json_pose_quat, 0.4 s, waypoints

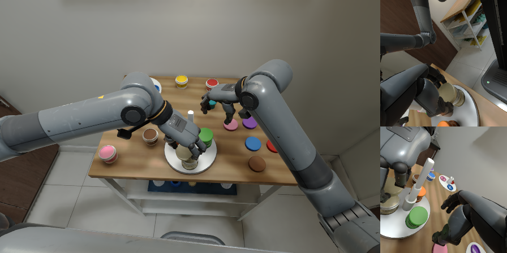R 505 -43 119, 0 2 -100, 55 83 2, 61, tips 17 7 123, 27 85 124, 6 85 124, -13 40 66. L 375 47 107, 9 -4 -99, 30 95 -1, 47, tips 16 -15 123, 27 -80 125, 6 -79 124, -14 -42 56. Base. Head 5 55. Camera 122 7 590, 57 5 -82, 9 -100 0
{"right": {"position": [0.505, -0.043, 0.119], "rotation": [0.001, -0.288, -0.958, -0.008], "gripper": 0.061, "thumb": [0.017, 0.007, 0.123], "index": [0.027, 0.085, 0.124], "middle": [0.006, 0.085, 0.124], "ring": [-0.013, 0.040, 0.066]}, "left": {"position": [0.375, 0.047, 0.107], "rotation": [0.049, 0.152, 0.987, -0.013], "gripper": 0.047, "thumb": [0.016, -0.015, 0.123], "index": [0.027, -0.080, 0.125], "middle": [0.006, -0.079, 0.124], "ring": [-0.014, -0.042, 0.056]}, "base": [0.000, 0.000, 0.000], "head": [0.095, 0.960]}

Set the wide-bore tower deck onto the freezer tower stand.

{"right": {"position": [0.584, -0.104, 0.120], "rotation": [0.053, -0.367, -0.928, -0.029], "gripper": 0.046, "thumb": [0.017, 0.016, 0.123], "index": [0.027, 0.079, 0.124], "middle": [0.006, 0.079, 0.124]}, "left": {"position": [0.377, 0.031, 0.105], "rotation": [0.053, 0.132, 0.990, -0.018], "gripper": 0.033, "thumb": [0.020, -0.046, 0.116], "index": [0.026, -0.063, 0.122], "middle": [0.006, -0.063, 0.120], "ring": [-0.013, -0.042, 0.057]}, "head": [0.092, 0.959]}
